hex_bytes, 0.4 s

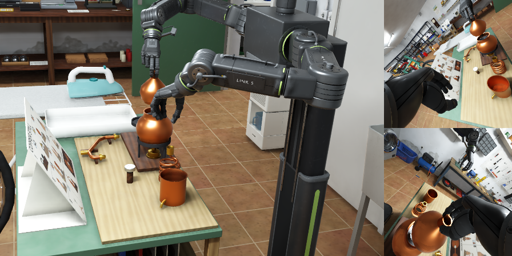R -104 505 1683, -1 100 -1, 5 -1 -100, 16, tips 13 26 104, 21 56 105, 4 54 105, -9 35 47, -18 35 42. L -35 496 1250, -7 100 6, 79 9 -60, 22, tips 13 -22 104, 18 -57 105, 3 -57 105, -11 -57 102, -23 -59 92. Base. Camera 856, 2 39 92, 100 -6 0

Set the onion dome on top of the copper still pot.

8127F68F3800800800FBD8008008008008008008008008008008008008008008007F77FF805800800800BA6800800800800800800800800800800800800800800800800800800
